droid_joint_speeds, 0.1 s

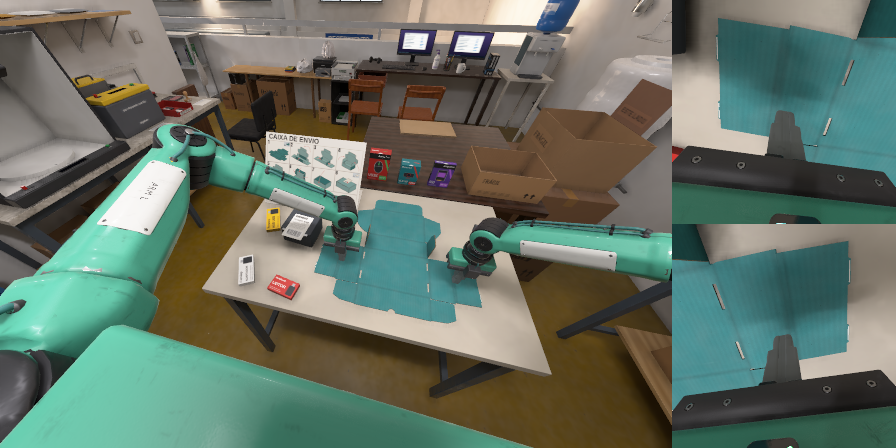R joints 93 44 -124 99 88 -58 56, 569 -263 50, -1 1 -100, 0 -100 -1, 0. L joints 92 24 -122 96 89 -59 72, 568 103 50, 0 0 -100, 0 -100 0, 0. Torso joints 748. Base. Camera 135 18 679, 67 16 -73, 24 -97 0

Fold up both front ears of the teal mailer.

[0.01, 0.36, -0.12, 0.61, -0.46, -0.01, 0.35, 1.00, 0.01, 0.22, -0.11, 0.64, -0.42, 0.03, 0.54, 1.00, -0.003, 0.000, 0.000, 0.00]
